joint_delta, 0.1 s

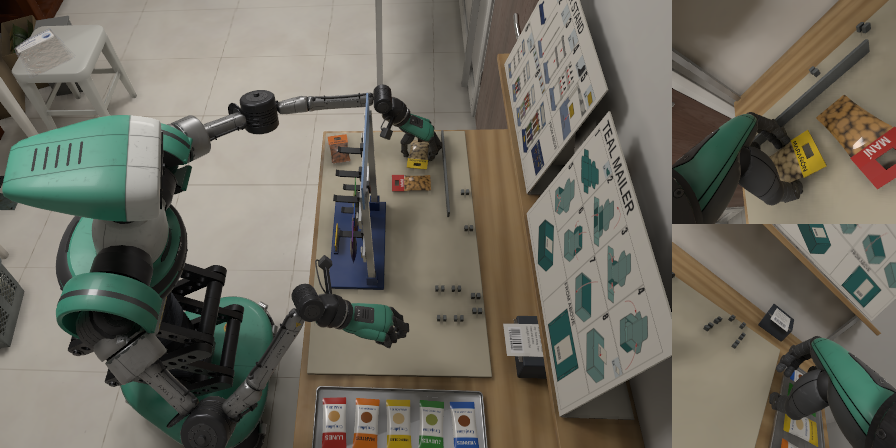R joints 60 36 -33 111 27 -86 39, 625 -177 940, 25 0 -97, 97 -1 25, 30, tips 15 24 125, 23 69 125, 7 69 125, -10 40 66, -21 39 59. L joints 86 46 -65 46 79 -53 -11, 724 431 824, 2 0 -100, -99 10 -2, 54, tips 15 -8 124, 24 -76 126, 6 -78 125, -10 -40 66, -21 -39 59. Torso joints 167. Base. Camera 627 -689 2079, -9 57 -82, 100 5 -7

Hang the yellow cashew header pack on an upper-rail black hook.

R501499499499500500500499t500500500i500500500m500499501r500500500l500500500 L499499500498500500499483t501487500i500504499m500506499r500500497l500500498 B500500500
